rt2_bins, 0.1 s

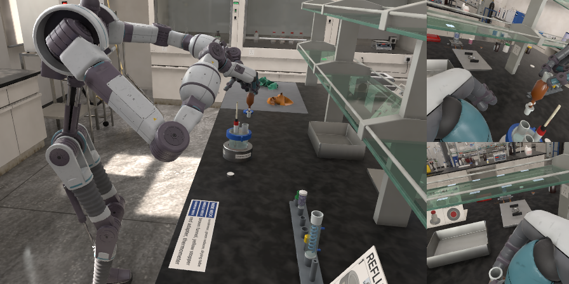R 711 11 1138, 38 53 -76, 81 -58 0, 4, tips 21 41 153, 24 76 155, 9 56 78. L 701 209 1084, -40 -65 -65, -85 53 -1, 119, tips 21 14 152, 30 -130 154, 6 -130 154. Base. Camera 364 -1474 1512, 11 92 -39, 99 -11 3

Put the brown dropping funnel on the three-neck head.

0 118 134 125 128 128 129 255 128 128 128 128 128 128 128 128 128 128 128 128 128 128 128 0 128 128 128 128 128 128 128 128 128 128 128 128
